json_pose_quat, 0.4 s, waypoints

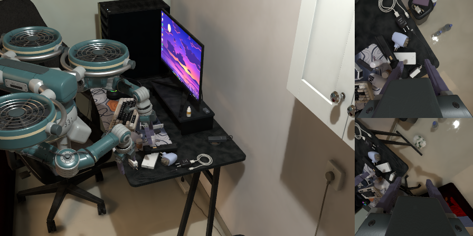R 330 91 971, -10 36 -93, -21 -92 -33, 62. L 312 352 936, 16 9 -98, 28 -96 -5, 53. Camera 1054 -1221 2156, -31 78 -54, 92 38 3
{"right": {"position": [0.330, 0.091, 0.971], "rotation": [0.175, -0.978, 0.094, 0.066], "gripper": 0.062}, "left": {"position": [0.312, 0.352, 0.936], "rotation": [0.036, -0.986, -0.140, -0.086], "gripper": 0.053}}

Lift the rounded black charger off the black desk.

{"right": {"position": [0.326, 0.127, 0.998], "rotation": [0.349, -0.900, 0.216, 0.146]}, "left": {"position": [0.393, 0.403, 0.913], "rotation": [0.077, -0.935, -0.290, -0.191]}}
